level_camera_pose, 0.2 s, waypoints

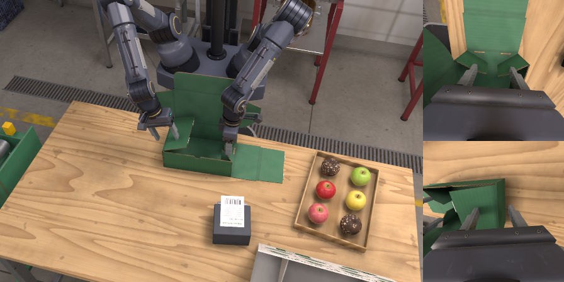R -138 1132 958, 31 95 -6, -94 31 17, 66. L 93 1147 940, 0 100 -1, -19 -1 -98, 73. Base. Camera 1246, 2 77 64, 100 -2 0
R465783489531595494406531517066 L523787485500600499481499402073 B500500500

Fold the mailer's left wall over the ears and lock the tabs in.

R465784489529596495406529517066 L523788485500600500481500402073
